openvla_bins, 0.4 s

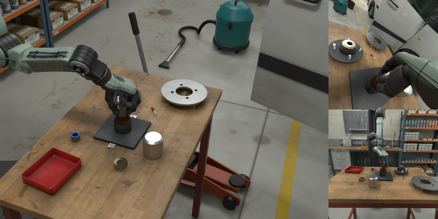R -148 0 1368, -4 81 58, 92 -20 34, 23, tips 20 34 148, 31 76 150, 8 76 149, -14 49 77. Base. Camera 898, 4 -81 -58

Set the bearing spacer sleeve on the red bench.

129 98 107 128 128 128 18 128 130 127 127 126 128 128 127 127 128 129 125 128 128 128
